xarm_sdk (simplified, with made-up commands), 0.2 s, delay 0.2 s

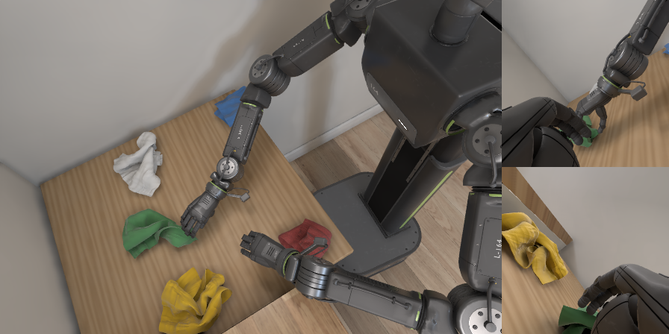R 665 -21 862, 54 19 -82, 67 49 55, 34, tips 13 16 104, 18 63 105, 4 63 105, -11 62 103, -23 64 92. L 520 121 952, 15 -35 -92, -56 74 -37, 43, tips 12 -12 105, 17 -68 106, 3 -67 105, -11 -68 102, -23 -70 92. Base. Camera 567 368 1802, -11 -48 -87, -92 38 -9
right.set_servo_cartesian([664.6, -20.6, 861.6, 145.9, 8.2, 121.0])
right.set_gripper_position(363)
right.move_thumb(12.6, 16.0, 104.4)
right.move_index(17.6, 62.7, 105.5)
right.move_middle(3.5, 63.3, 105.3)
right.move_ring(-10.9, 62.4, 102.5)
right.move_little(-23.5, 64.2, 91.7)
left.set_servo_cartesian([520.3, 120.6, 951.9, -158.0, -4.9, -145.2])
left.set_gripper_position(457)
left.move_thumb(12.5, -11.5, 104.6)
left.move_index(17.4, -67.5, 105.6)
left.move_middle(3.3, -67.4, 105.5)
left.move_ring(-10.6, -68.1, 102.3)
left.move_little(-23.1, -70.1, 92.1)
base.move(0.0, 0.0, 0.0)

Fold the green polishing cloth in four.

right.set_servo_cartesian([674.1, -19.6, 857.0, 150.4, 12.6, 138.1])
right.set_gripper_position(342)
right.move_thumb(12.6, 16.3, 104.4)
right.move_index(17.7, 62.2, 105.5)
right.move_middle(3.5, 61.5, 105.3)
right.move_ring(-10.8, 62.7, 102.5)
right.move_little(-23.5, 63.1, 91.7)
left.set_servo_cartesian([520.4, 120.9, 951.9, -158.0, -5.0, -145.2])
left.set_gripper_position(462)
left.move_thumb(12.6, -10.8, 104.6)
left.move_index(17.4, -67.7, 105.6)
left.move_middle(3.3, -67.6, 105.5)
left.move_ring(-10.6, -68.3, 102.3)
left.move_little(-23.2, -70.6, 92.0)
base.move(-0.1, 0.0, 0.0)
